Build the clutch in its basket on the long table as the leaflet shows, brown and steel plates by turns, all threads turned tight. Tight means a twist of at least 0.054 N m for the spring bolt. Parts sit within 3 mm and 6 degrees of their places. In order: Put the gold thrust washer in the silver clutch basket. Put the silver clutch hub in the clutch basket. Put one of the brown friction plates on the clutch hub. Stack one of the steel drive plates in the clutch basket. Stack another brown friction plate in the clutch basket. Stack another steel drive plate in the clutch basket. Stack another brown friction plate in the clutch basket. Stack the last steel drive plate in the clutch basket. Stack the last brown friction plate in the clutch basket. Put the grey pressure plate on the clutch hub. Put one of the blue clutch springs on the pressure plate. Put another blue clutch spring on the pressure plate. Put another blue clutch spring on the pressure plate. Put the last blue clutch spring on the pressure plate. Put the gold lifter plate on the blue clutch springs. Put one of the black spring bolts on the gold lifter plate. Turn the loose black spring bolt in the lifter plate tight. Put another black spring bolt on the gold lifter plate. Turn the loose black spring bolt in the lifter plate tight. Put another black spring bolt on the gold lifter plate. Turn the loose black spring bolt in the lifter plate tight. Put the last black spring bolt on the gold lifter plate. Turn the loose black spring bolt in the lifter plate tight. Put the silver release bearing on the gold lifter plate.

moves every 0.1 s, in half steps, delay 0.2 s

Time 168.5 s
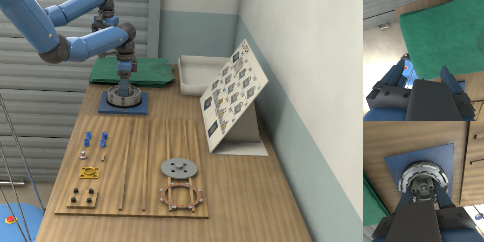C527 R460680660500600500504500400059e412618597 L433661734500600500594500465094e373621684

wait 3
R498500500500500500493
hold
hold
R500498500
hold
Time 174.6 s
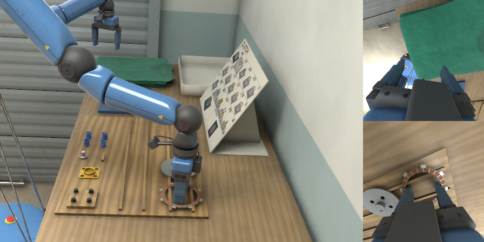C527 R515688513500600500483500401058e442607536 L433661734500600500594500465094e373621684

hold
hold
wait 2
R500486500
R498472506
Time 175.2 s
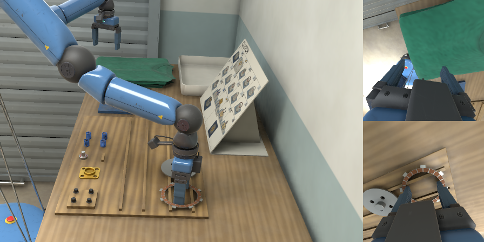C527 R515688513500600500483500401068e442607536 L433661734500600500594500465094e373621684

R488464531500498500500
R475462563500494500500
R468470584500494500500
R465482596500494500500
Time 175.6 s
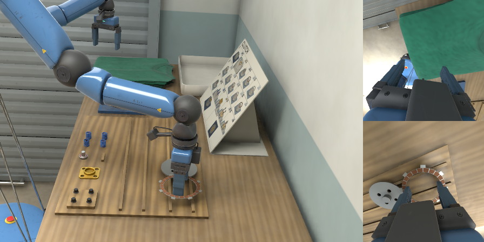C527 R511680522500600500486500401068e436613541 L433661733500600500594500465094e373621684

R463488598500492500500
R463490598502492500500
R463492598502494500500
R463492598500494502500
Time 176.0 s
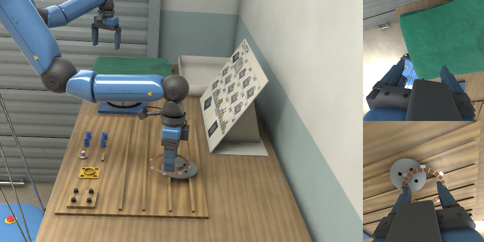C527 R503677544501600500491500400068e425622551 L433661734500600500594500465094e373621684

R463490596500492502500
R465488596502492500500
R463490598502494500500
R463490598500494500500
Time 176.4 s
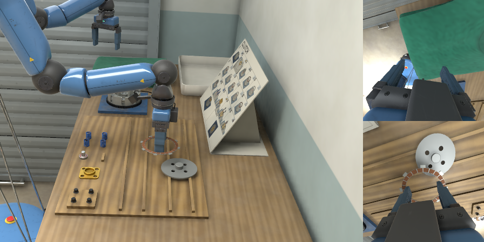C527 R496675563500600500496500400068e417626559 L433661734500600500594500465094e373621684

R465490596500494500500
R465490596502494500500
R465488596502492502500
R463490596500492502500
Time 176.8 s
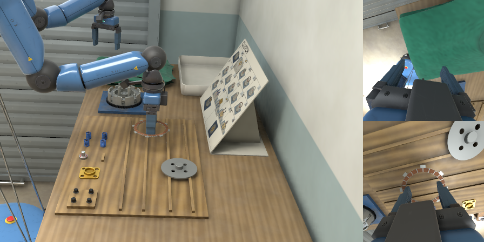C527 R488673585501600500501500400068e412627565 L433661734500600500594500465094e373621684

R465490596500494500500
R465490596502494500500
R465488598502492500500
R463488598502492500500
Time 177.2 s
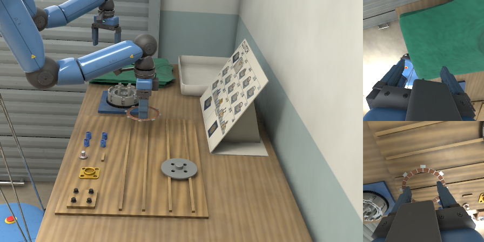C527 R479671609500600500507500400068e410627571 L433661734500600500594500465094e373621684

R463488596502494500500
R463490596500494500500
R465490596500492500500
R465490596502492502500
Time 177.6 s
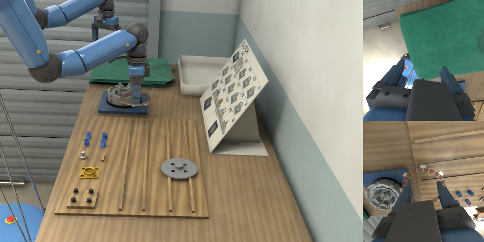C527 R471668631501600499513499401068e410625580 L433661734500600500594500465094e373621684

R463490596502494502500
R463492596500494500500
R467500586500494500500
R474510571502494500500
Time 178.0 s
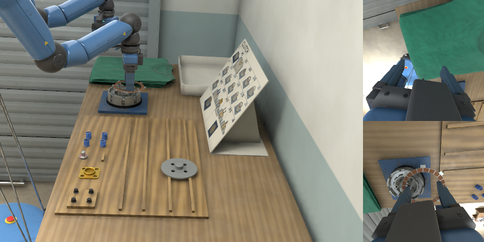C527 R464667650500600499517499401068e412620591 L433661734500600500594500465094e373621684

R486518541
R495520512
R500512498
hold
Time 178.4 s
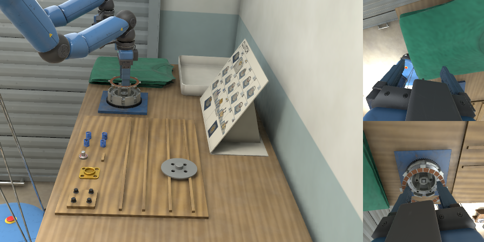C527 R460670660500600500520500402068e412617597 L433661734500600500594500465094e373621684

hold
hold
R500512500
R500526500
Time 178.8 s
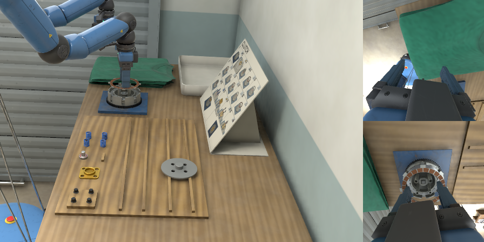C527 R461671660500600500520500402068e412618597 L433661734500600500594500465094e373621684

R498530500
R500528500
R500522498
R500514498
